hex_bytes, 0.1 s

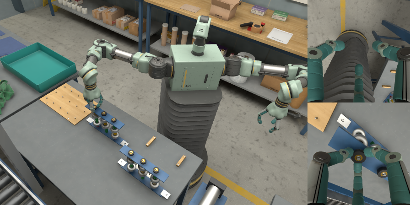R -291 969 927, 0 100 0, 88 0 -48, 23, tips 0 -20 146, 17 9 146, -18 8 146. L 637 898 775, 0 100 0, 0 0 -100, 60, tips 0 37 146, 33 -19 146, -33 -19 147. Base. Camera 1136, 3 70 71, 100 -5 0

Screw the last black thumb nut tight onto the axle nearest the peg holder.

7FF8017F47FF7FEA0AF1380080D800800800800800800800800800800800800800945800800800800800800800800800800800800
